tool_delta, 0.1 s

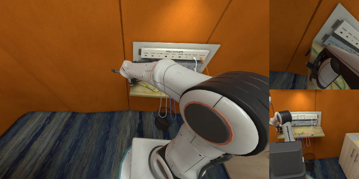R -11 542 555, -3 100 5, 36 -4 93, 0, tips 25 55 153, 26 78 155, 10 62 95, -14 59 85, -31 57 77. Base. Camera 1418, 0 74 67, 100 0 0

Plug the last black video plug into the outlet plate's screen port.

R499498488499500504501t500501500i500499500m499500502r500500501l500500500 B500500500
